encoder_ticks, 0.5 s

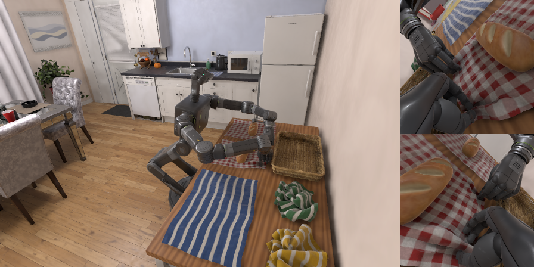R joints 92 45 -74 71 114 -81 -66, 571 -235 875, 3 -1 -100, 1 100 -1, 26, tips 15 26 125, 21 73 125, 4 61 125, -13 52 122, -27 55 109. L joints 91 10 -74 67 98 -65 -41, 573 -83 874, 10 -6 -99, 1 100 -6, 0, tips 15 -38 123, 17 -52 123, 7 -45 62, -10 -43 56, -22 -42 51. Torso joints 185. Base. Camera 674 -1342 1674, -36 80 -48, 92 38 -6
3091,2565,1209,2856,3345,1121,1301,26,15,26,125,21,73,125,4,61,125,-13,52,122,-27,55,109,3086,2166,1204,2806,3162,1310,1577,0,15,-38,123,17,-52,123,7,-45,62,-10,-43,56,-22,-42,51,185,0,0,2048

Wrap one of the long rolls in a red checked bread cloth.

3086,2563,1207,2858,3342,1126,1304,9,15,36,124,21,65,125,4,54,125,-13,47,122,-27,50,109,3081,2162,1204,2804,3161,1316,1575,0,17,-50,118,19,-42,119,6,-45,63,-11,-42,56,-21,-41,51,184,0,0,2048
